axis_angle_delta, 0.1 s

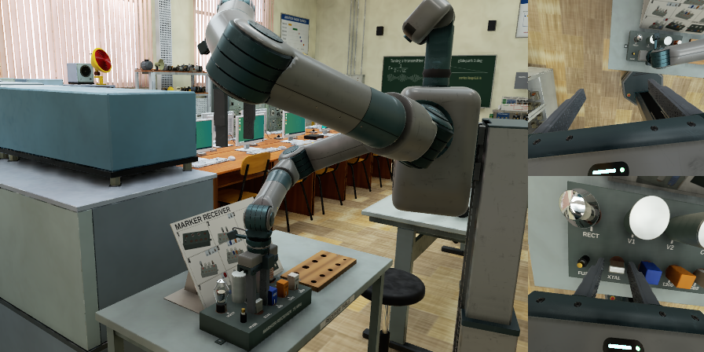R 471 119 79, 0 0 -100, -24 -97 0, 48. L 454 301 579, 0 0 -100, 0 -100 0, 128. Base. Camera 28 1199 709, 36 -91 -21, -93 -37 2

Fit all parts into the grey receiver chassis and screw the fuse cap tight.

right position: -0.1 -0.3 2.8; rotation: -0.11 0.17 -0.98 0.2
left position: 0.0 0.0 0.0
base: 0.0 0.0 0.0
